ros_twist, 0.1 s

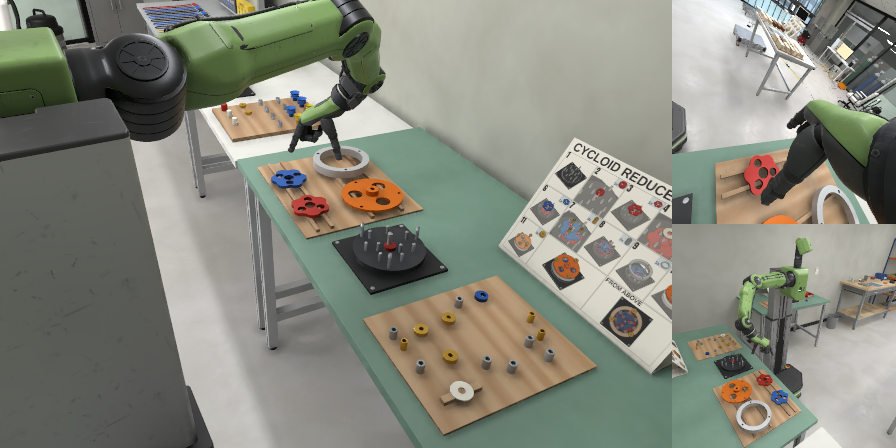R 390 -579 1037, 0 3 -100, 71 71 2, 72, tips 15 -12 123, 15 106 124, 6 43 74, -10 41 66. Base. Camera -567 -69 1570, 71 -42 -56, -50 -86 2

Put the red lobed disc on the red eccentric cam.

twist: {linear: {x: 0.000, y: 0.000, z: 0.000}, angular: {x: 0.00, y: 0.00, z: 0.00}}
gripper: {position: 0.072}
thumb: {thumb_x: 0.000, thumb_y: 0.000, thumb_z: 0.000}
index: {index_x: 0.000, index_y: 0.000, index_z: 0.000}
middle: {middle_x: 0.000, middle_y: 0.000, middle_z: 0.000}
ring: {ring_x: 0.000, ring_y: 0.000, ring_z: 0.000}
cmd_vel: {linear: {x: -0.001, y: 0.000}, angular: {z: -0.01}}
